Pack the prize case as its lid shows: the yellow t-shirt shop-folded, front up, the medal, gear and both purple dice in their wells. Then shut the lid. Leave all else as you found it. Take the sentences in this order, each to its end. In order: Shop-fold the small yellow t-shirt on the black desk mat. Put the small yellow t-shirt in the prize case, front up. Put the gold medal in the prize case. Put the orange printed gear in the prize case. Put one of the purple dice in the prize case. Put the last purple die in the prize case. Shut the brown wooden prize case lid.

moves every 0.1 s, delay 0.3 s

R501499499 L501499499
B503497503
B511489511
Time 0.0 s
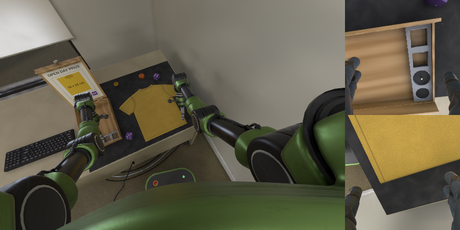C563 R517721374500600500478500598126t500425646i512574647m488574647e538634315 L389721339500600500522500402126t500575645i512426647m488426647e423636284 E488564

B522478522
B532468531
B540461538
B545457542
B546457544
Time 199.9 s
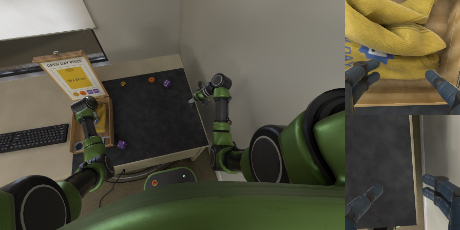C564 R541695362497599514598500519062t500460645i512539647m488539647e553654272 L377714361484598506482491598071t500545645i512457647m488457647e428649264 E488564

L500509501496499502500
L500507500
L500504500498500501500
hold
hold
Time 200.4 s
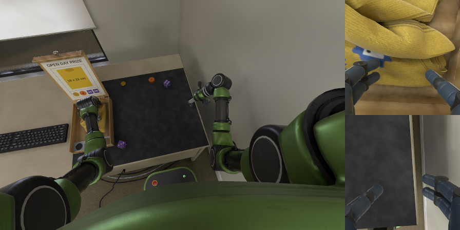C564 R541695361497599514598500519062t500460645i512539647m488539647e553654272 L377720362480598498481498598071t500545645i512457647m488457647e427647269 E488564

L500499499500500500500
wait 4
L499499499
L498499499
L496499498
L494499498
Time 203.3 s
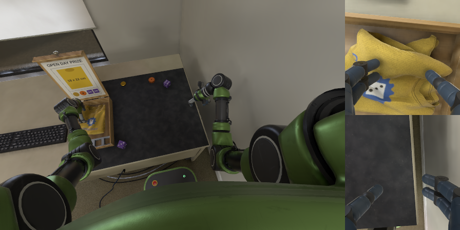C564 R541695361497599514598500519062t500460645i512539647m488539647e553654272 L354717356487599497481500598071t500545645i512457647m488457647e415642272 E488564

L487503495501500497500
L489503495501500497500
L492502496
L493501497
hold
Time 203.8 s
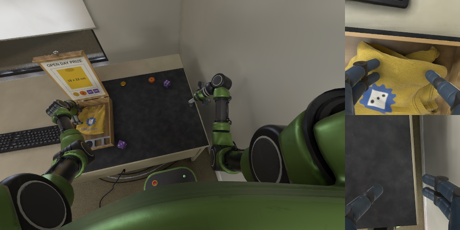C564 R541695361497599514598500519062t500460645i512539647m488539647e553654272 L349719355492600498481500598071t500545645i512457647m488457647e410640274 E488564

hold
hold
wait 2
L501497499501500500500
L501495499
L501492498502500500500
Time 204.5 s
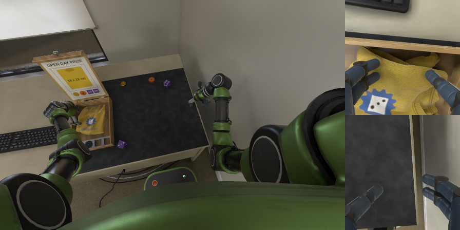C564 R541695361497599514598500519062t500460645i512539647m488539647e553654272 L347719354493600499481500598071t500545645i512457647m488457647e408638275 E488564

L501489498503500500500
L501487496504500500500
L501484496505500500500
L502484494505500500500
L502484492506500500500
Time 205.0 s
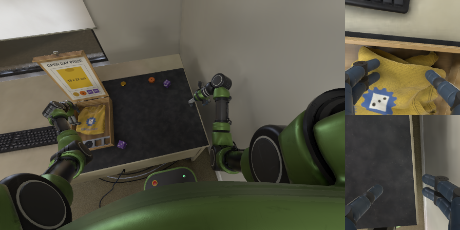C564 R541695361497599514598500519062t500460645i512539647m488539647e553654272 L347718354493600501481498598071t500545645i512457647m488457647e409639273 E488564

L502485491507500500500
L503486490509501500500
L504488487511501501500
L504489485513501502500
L506490481514500502500
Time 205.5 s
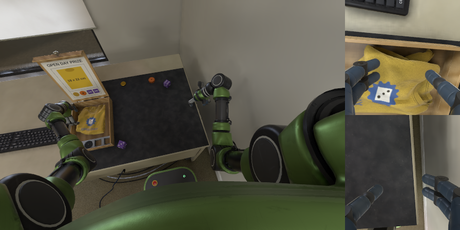C564 R541695361497599514598500519062t500460645i512539647m488539647e553654272 L347712352493599508481490598071t500545645i512457647m488457647e412643268 E488564

L506491479515500502500
L508492476516500501500
L508493473516500502500
L509494470516500502500
L510494468516500502500
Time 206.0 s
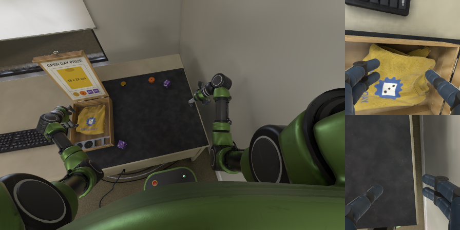C564 R541695362497599514598500519062t500460645i512539647m488539647e553654272 L349708346492596525482474595071t500545645i512457647m488457647e418649258 E488564

L510495468515500502500
L510496468514500502500
L509497471512501502500
L508498474511501501500
L506499479509500501500
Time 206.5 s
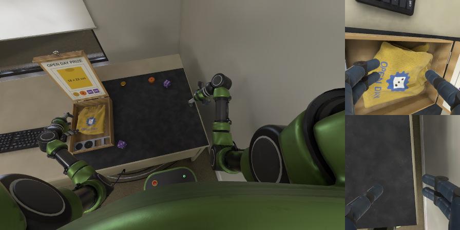C564 R541695362497599514598500519062t500460645i512539647m488539647e553654272 L352706335490588546483453586071t500545645i512457647m488457647e430654243 E488564

L505499483507500501500
L504499489
hold
hold
hold
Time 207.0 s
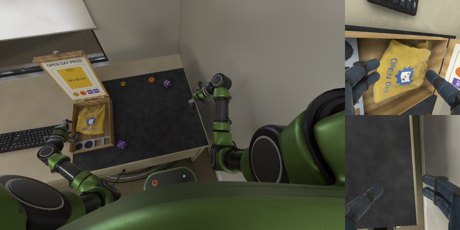C564 R541695362497599514598500519062t500460645i512539647m488539647e553654273 L354705327489582556484443581071t500545645i512457647m488457647e436655238 E488564

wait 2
L498500504499500500500
L496501511
L492503520497500500500
L489504528496500501500
L487506532495500501500
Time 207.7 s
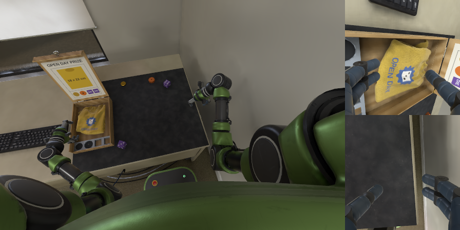C564 R541695362497599514598500519062t500460645i512539647m488539647e553654273 L354705327489582556484443580071t500545645i512457647m488457647e436655238 E488564

L487507533495500502500
L489509529495500502500
L492511525495500502500
L494512520
L496513516497500501500
